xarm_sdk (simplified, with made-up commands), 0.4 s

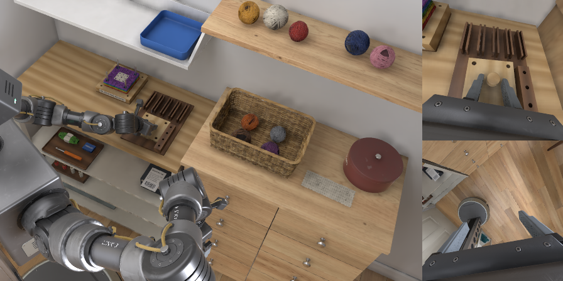R 328 -413 338, 0 0 -100, 0 -100 0, 110. L 645 162 40, 68 18 -71, 25 -97 0, 38. Base. Camera -32 -734 1415, 47 39 -79, 72 -68 9
right.set_servo_cartesian([327.5, -413.1, 338.3, -180.0, 0.0, 0.0])
right.set_gripper_position(850)
left.set_servo_cartesian([644.9, 161.5, 40.1, 179.8, -45.0, 14.9])
left.set_gripper_position(296)
base.move(0.0, 0.0, 0.0)

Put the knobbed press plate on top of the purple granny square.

right.set_servo_cartesian([327.4, -413.1, 338.2, -180.0, 0.0, 0.0])
left.set_servo_cartesian([651.3, 163.7, 34.0, 179.7, -45.1, 14.9])
